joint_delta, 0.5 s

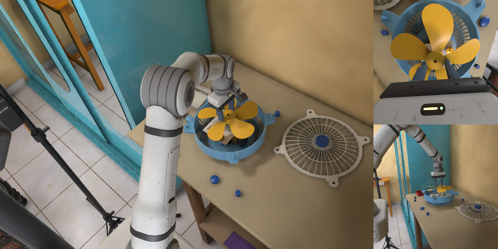R joints -23 35 96 0 48 113, 584 217 139, 1 0 -100, -100 2 -1, 46. Torso joints 521. Camera 20 -334 1095, 36 51 -78, 68 -72 -16

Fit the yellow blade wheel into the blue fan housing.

R498518507500476502490
